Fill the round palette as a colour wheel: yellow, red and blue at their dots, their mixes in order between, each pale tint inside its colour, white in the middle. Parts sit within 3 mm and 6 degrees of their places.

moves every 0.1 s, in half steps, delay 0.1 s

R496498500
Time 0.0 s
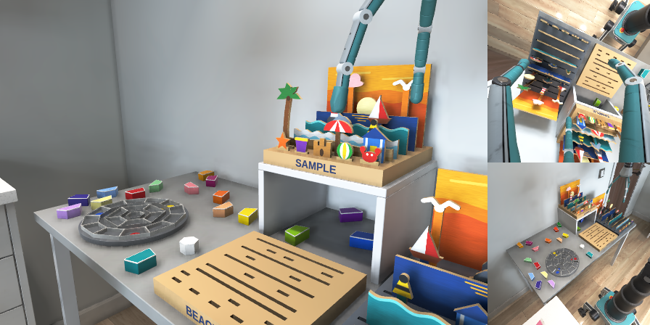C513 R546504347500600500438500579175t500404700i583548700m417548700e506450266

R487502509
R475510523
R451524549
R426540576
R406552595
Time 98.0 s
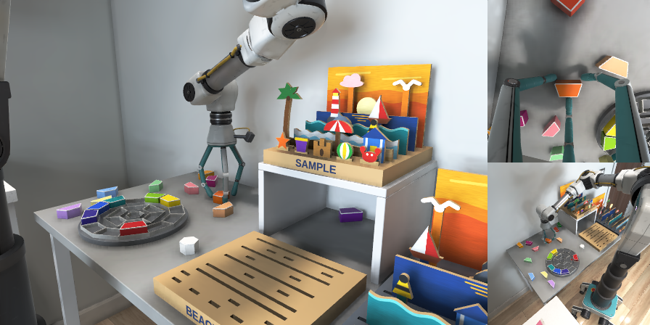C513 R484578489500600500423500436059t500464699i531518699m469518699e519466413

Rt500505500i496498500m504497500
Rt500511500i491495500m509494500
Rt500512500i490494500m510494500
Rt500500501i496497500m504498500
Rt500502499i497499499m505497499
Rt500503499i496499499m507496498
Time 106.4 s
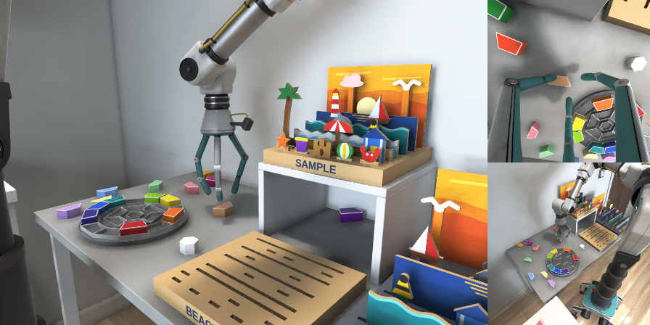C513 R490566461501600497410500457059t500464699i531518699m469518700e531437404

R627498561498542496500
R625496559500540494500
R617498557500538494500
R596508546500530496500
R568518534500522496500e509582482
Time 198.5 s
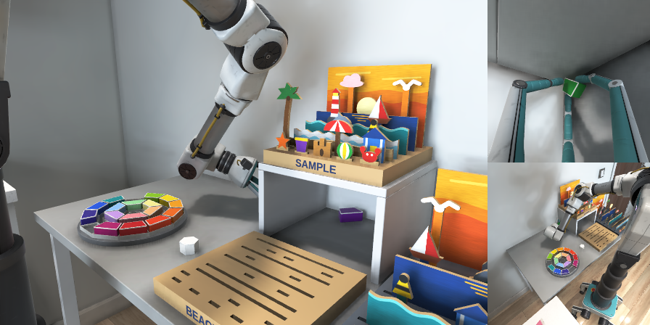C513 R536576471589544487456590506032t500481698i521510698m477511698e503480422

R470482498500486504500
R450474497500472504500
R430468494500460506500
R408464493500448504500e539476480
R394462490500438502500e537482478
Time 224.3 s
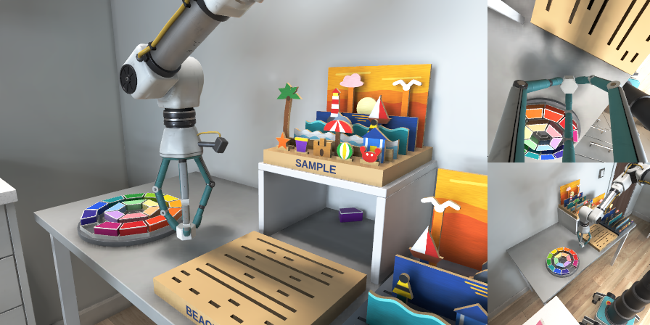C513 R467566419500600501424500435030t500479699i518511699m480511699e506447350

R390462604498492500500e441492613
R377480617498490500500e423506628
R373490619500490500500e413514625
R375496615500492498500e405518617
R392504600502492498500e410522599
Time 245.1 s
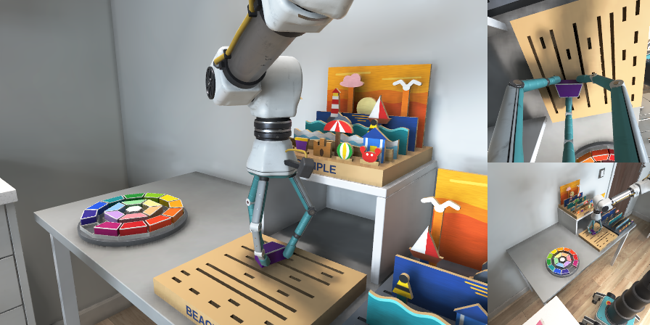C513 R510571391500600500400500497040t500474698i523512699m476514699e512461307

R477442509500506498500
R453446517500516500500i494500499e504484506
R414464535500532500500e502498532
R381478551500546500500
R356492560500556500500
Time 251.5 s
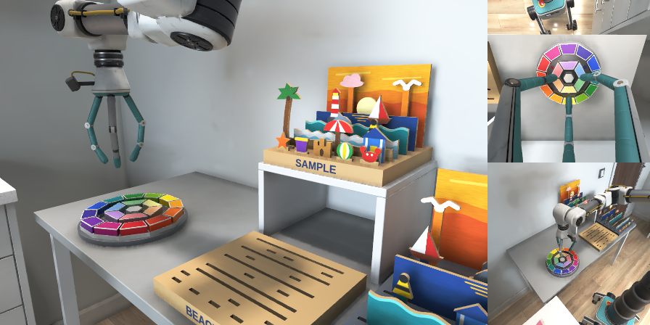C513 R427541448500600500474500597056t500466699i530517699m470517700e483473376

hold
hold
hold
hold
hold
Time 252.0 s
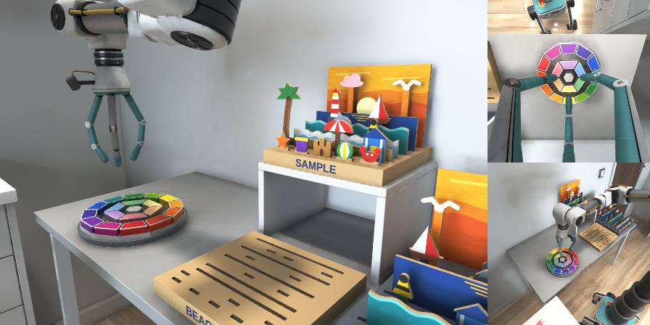C513 R427541448500600500474500597056t500466699i530517699m470517700e483473376

hold
hold
hold
hold
hold
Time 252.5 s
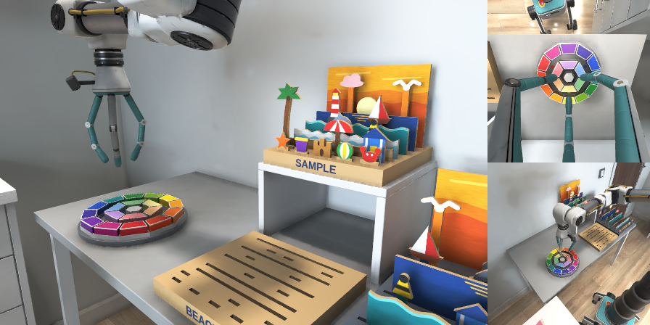C513 R427541448500600500474500597056t500466699i530517699m470517700e483473376

done
